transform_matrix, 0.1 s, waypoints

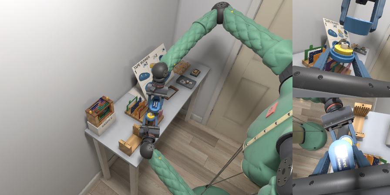R 636 -75 256, -10 34 -93, 95 31 1, 56. L 646 -51 174, 41 -91 5, -91 -41 0, 56. Camera 373 588 1048, 30 -63 -71, -88 -48 4
right matrix: -0.289 0.952 -0.103 0.636 0.889 0.306 0.341 -0.075 0.356 0.007 -0.935 0.256; gripper: 0.056
left matrix: -0.022 -0.911 0.413 0.646 0.049 -0.413 -0.909 -0.051 0.999 0.000 0.054 0.174; gripper: 0.056

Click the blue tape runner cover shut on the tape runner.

right matrix: -0.366 0.921 -0.130 0.640 0.864 0.389 0.320 -0.051 0.345 0.005 -0.938 0.241; gripper: 0.047
left matrix: -0.015 -0.911 0.413 0.645 0.046 -0.413 -0.909 -0.051 0.999 0.005 0.048 0.173; gripper: 0.046
